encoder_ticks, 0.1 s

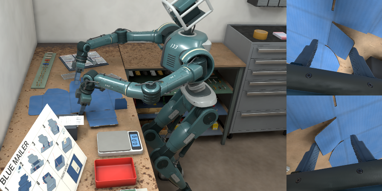R joints 81 30 -82 67 84 -69 38, 632 -147 56, 26 25 -93, -1 97 26, 66. L joints 79 29 -78 68 81 -71 39, 630 142 55, 26 -26 -93, 0 96 -27, 66. Torso joints 317. Base. Camera 690 1509 913, -24 -83 -50, -97 24 6
2969,2384,1117,2810,3007,1261,2475,66,2942,2378,1164,2820,2969,1238,2496,66,317,0,0,2048

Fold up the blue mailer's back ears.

2968,2383,1146,2813,3037,1263,2476,66,2940,2379,1194,2826,2999,1246,2498,66,317,0,0,2048
